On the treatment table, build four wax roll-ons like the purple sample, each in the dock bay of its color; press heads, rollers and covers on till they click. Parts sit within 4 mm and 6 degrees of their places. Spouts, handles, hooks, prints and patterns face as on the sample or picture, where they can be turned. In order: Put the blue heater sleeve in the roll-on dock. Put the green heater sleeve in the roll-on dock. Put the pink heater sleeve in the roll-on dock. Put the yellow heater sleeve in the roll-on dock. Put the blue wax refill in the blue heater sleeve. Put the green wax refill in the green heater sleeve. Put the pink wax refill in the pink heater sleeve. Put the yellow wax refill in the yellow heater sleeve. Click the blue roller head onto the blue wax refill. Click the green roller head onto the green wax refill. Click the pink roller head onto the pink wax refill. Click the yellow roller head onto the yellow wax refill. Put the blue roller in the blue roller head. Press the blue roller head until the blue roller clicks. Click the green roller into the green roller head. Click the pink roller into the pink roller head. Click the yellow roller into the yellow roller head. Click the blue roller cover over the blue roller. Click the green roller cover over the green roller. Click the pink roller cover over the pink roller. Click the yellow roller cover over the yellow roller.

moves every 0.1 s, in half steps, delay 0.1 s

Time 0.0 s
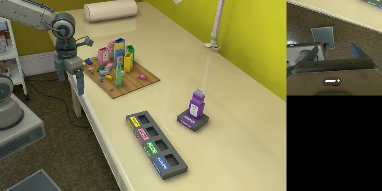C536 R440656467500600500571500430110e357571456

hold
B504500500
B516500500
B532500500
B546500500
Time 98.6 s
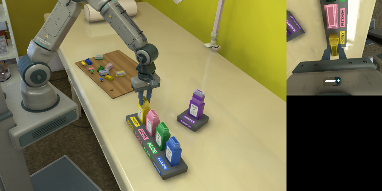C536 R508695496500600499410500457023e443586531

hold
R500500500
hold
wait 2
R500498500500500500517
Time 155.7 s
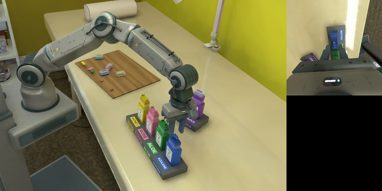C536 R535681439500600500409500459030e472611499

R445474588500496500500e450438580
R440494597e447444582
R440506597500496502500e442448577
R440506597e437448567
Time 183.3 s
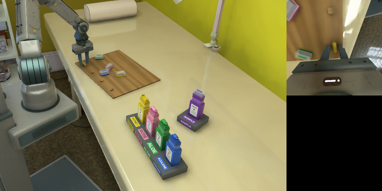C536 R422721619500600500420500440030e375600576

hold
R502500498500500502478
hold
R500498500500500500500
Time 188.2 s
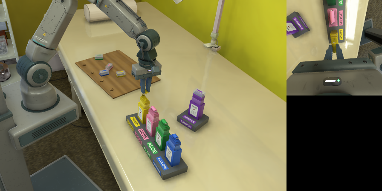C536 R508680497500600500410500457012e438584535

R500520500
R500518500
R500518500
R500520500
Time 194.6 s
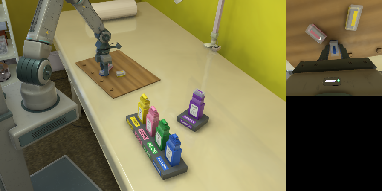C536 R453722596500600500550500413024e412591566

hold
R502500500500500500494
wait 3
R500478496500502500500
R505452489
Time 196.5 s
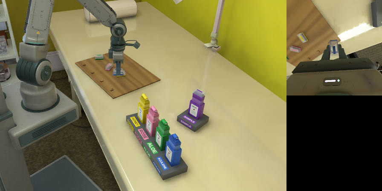C536 R477691550500600500505500400024e412575536

R552462400498532498500
R552466400498532500500
R554470400500532500500
R554470400500532500500
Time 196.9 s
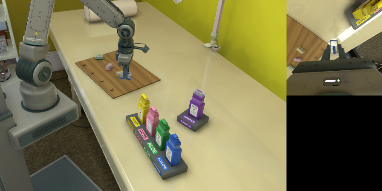C536 R488683529500600500482500402024e416574530

R551472398500532500500e543514503
R552476400498532500500
R554480400498532500500
R555480397500532500500
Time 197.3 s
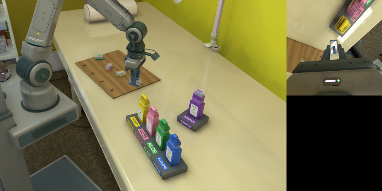C536 R497678511500600501463500407024e425577530

R555482395500532498500
R553484398500532498500
R553488398500532500500
R555490397500534500500
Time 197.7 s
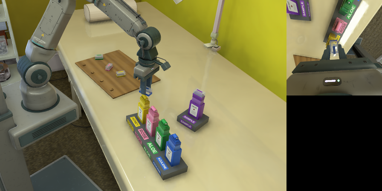C536 R510674487500600500440500420024e439582527

R555492395498534500500
R553490396498532498500e576552458
R553490398500532498500
R555492397500532498500
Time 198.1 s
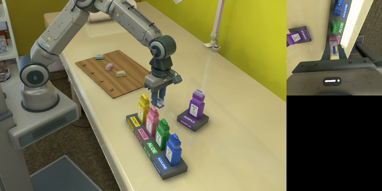C536 R521672465500600500423500437024e455592520

R553498398500530500500
R550506402500524500500
R540518425500516498500
R525528453500510498500
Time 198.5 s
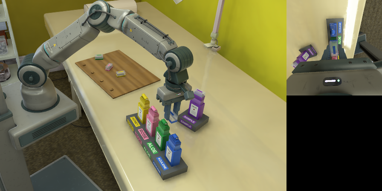C536 R531671447499600500412499453024e468605504

R512520481
hold
R500500500
hold
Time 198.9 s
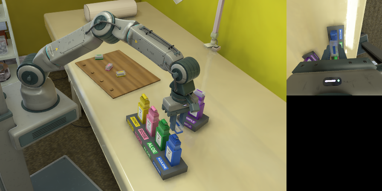C536 R536675438500600500409500458024e472610498

R500502500
R500516500
R502532502
R502540502
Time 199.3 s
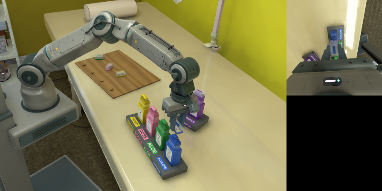C536 R535677438500600500409500458024e472610498

R502538500
R498532500
R500524500
R500520502
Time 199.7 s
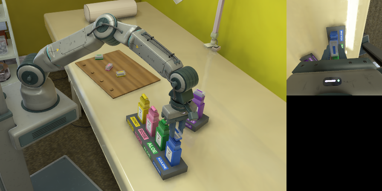C536 R536684438500600500409500458024e473612499

R500520500
R500520500e507510507
R500518500
R500526500
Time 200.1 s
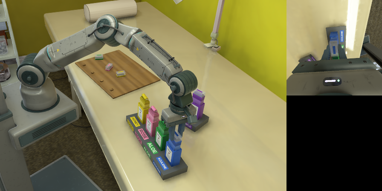C536 R536688438500600500409500458024e474614499

R500532500
R500534500
R502530502
R502516500
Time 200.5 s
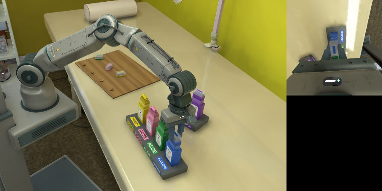C536 R535688438501600500409501458024e474614499

R500502500
R500500500
hold
hold
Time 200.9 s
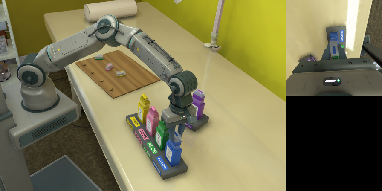C536 R536688438500600500409500458024e474614499

R500500500500500500517
hold
hold
hold
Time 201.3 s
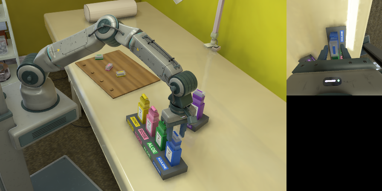C536 R536688438500600500409500458041e474614499

R500486500
R500464500
R490448517498498500500
R475446551500494500500
R463460583500490500500
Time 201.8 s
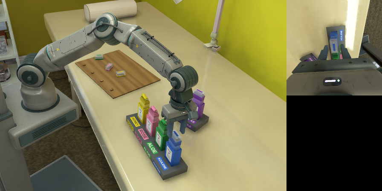C536 R536683438500600500409500458041e472611500

R454482597500486500500e453444582
R450500600500484500500
R451506604500482502500
R451506604500480502500
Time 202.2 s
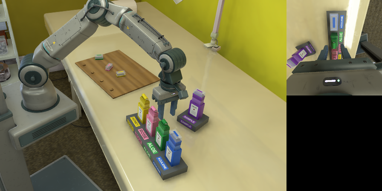C536 R527677457501600500414500450041e463599516

R451506604500480502500
R451506602500480500500
R451504602500480500500
R451504604500480500500e432466542
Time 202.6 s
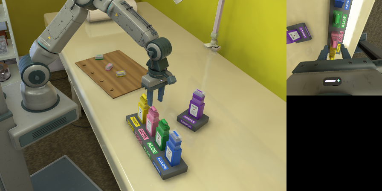C536 R516678479500600500422500438041e449589528

R453506604500480502500
R453508604500478502500
R451508602500478500500
R451510604502480500500
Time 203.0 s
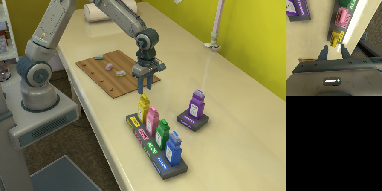C536 R507680500500600499432499427041e435582535

R451510604502480502500
R453512602500480502500
R451514602500480500500e449490516
R451514604500480500500
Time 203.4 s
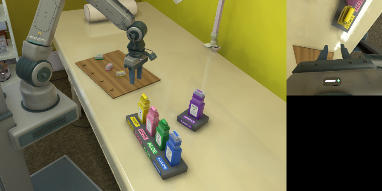C536 R497682522500600500444500417041e422578537

R451516604500480500500
R453516602502480502500
R451518602502480502500
R451520604500480500500
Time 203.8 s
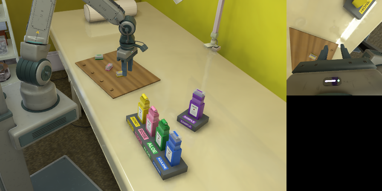C536 R488685541500600499455500411041e413577540

R451522604500480500500
R453522602500480500500
R452522600500480500500e478514539
R453524602502480500500e476516543
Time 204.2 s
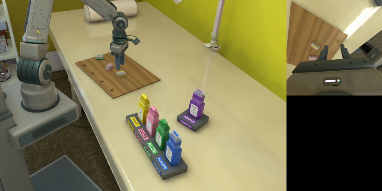C536 R477689564500600499470499405041e408578546

R451526602502480500500
R452526600500480500500
R452526600500480500500
R453528602502480502500
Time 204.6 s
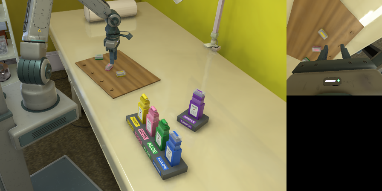C536 R467694585501600499484499401041e404582555

R453528602502480502500
R452528600500480500500
R452528600500480500500
R450528600502480500500e479542551
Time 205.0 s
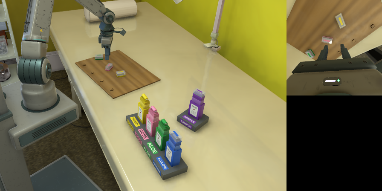C536 R457700606500600499498499400041e401588565

R452528600502482500500
R452528600500482500500
R454530599500484500500
R461532585502488500500
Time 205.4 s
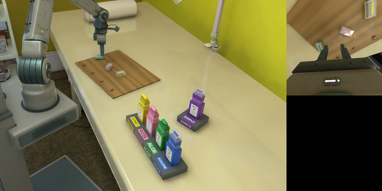C536 R447706627500600499511499401041e397597575

R470534560502492500500
R484526534
R494514515
hold
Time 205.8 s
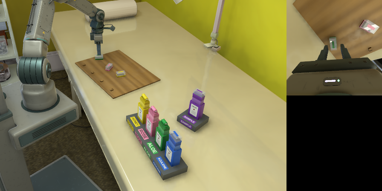C536 R441712640500600499518499402041e395606583

hold
hold
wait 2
R502498498
hold
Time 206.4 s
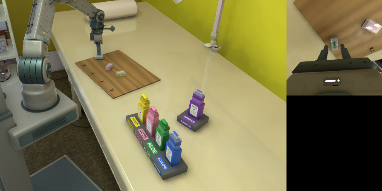C536 R441713641500600500518500402041e395606583

hold
hold
R500518500
R500534500
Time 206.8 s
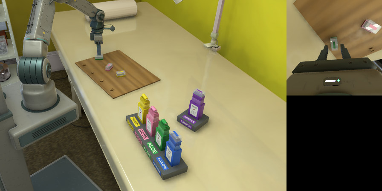C536 R441713641500600500518500402041e395606583

R502542500
R502534500
R500524498
R500514500
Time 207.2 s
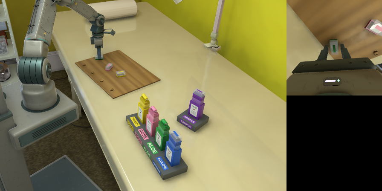C536 R441720641500600500518500402041e396609585

R500506500
hold
R500500500500500500478
hold
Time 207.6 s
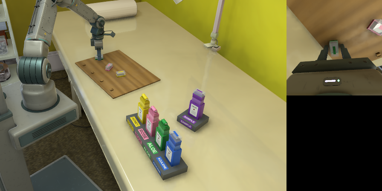C536 R441722641500600500518500402041e397610586

hold
hold
R500500500500500500494
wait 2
R502476496
R505452489
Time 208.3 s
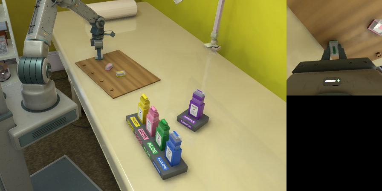C536 R441722641500600500518500402024e397610586

R518436462500504500500e494454466
R531438432500510500500e499446458
R543446411500514500500
R548456402500516500500
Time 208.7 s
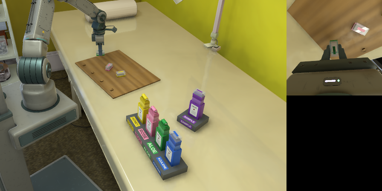C536 R445710631500600500513500401024e396602580

R548464400498520500500
R548464400498522500500
R548462400498522500500
R548462400500522500500
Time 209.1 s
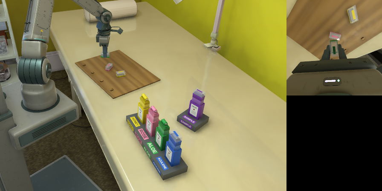C536 R455702611500600500499500400024e399591569

R548464400500522500500
R548464400500522500500e513470452
R550464400498522500500
R548464400498522500500
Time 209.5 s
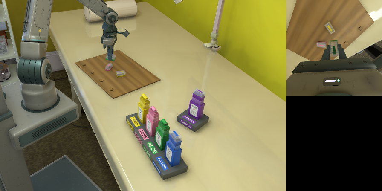C536 R465694590500600500483500401024e402583557

R548466400500522500500
R547468398500522500500
R549470398498522500500
R549472398498522500500
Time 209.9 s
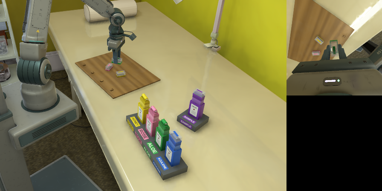C536 R474687569500600500468500405024e406578547

R549474398500522500500
R549476396500522500500e522496480
R549478398500522500500
R550480400498522500500
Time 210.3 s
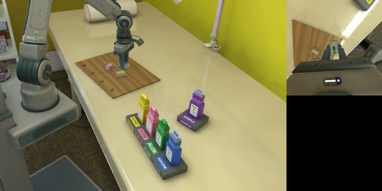C536 R484682548500600500453500412024e410576540

R549480396498522500500
R549482394500522500500
R551484396500524498500
R551488396498524498500
